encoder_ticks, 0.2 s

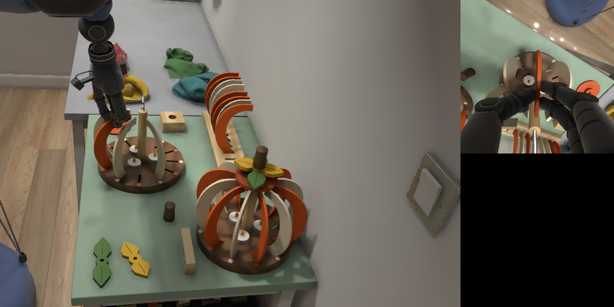R joints 109 38 -114 136 -65 -7 69, 569 -111 181, 15 13 -98, -43 90 5, 0, tips 0 -11 176, 15 11 178, -15 11 178. Torso joints 690. Base. Camera 580 -1170 830, 23 79 -57, 97 -19 13
3289,2485,751,3591,1313,1966,2829,0,0,-11,176,15,11,178,-15,11,178,690,0,0,2048

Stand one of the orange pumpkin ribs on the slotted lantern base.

3288,2484,750,3590,1313,1966,2829,0,0,-12,176,15,12,178,-15,12,178,689,0,0,2048
